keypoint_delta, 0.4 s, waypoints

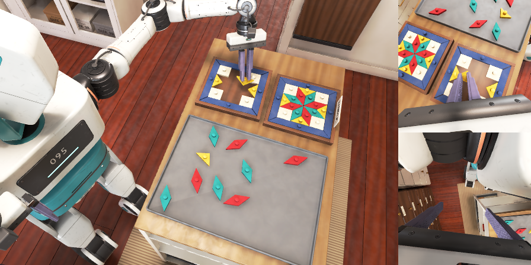R -384 710 123, 0 100 0, 56 0 83, 128. L 179 845 736, 8 93 -37, -98 0 -21, 14. Base. Camera 936, 1 86 50, 100 -1 0

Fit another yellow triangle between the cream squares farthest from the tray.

R500500500 L494520577504501503495501501
